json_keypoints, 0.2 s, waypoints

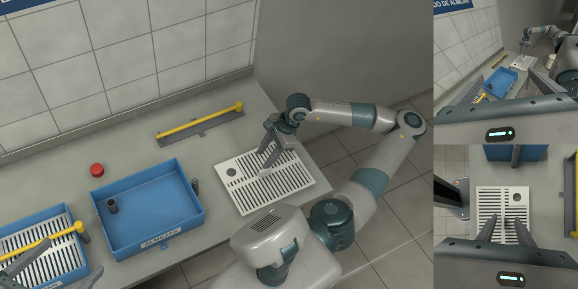R 426 -329 135, 8 32 -94, 95 -31 -2, 50. L 317 345 508, 40 -80 -44, -89 -46 4, 128. Base. Camera -115 301 1454, 43 -34 -84, -59 -81 2
{"right": {"points": [416.3, -367.7, 248.1, 392.8, -318.0, 135.8, 459.5, -340.0, 134.1]}, "left": {"points": [269.5, 441.8, 561.3, 251.8, 311.3, 510.9, 383.0, 379.5, 505.6]}, "base": [0.0, 0.0, 0.000]}

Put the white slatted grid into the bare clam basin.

{"right": {"points": [404.1, -401.5, 214.8, 377.1, -352.7, 102.9, 446.2, -365.2, 102.8]}, "left": {"points": [269.4, 441.6, 561.4, 251.8, 311.2, 510.8, 383.0, 379.5, 505.7]}, "base": [0.2, -0.1, 0.000]}
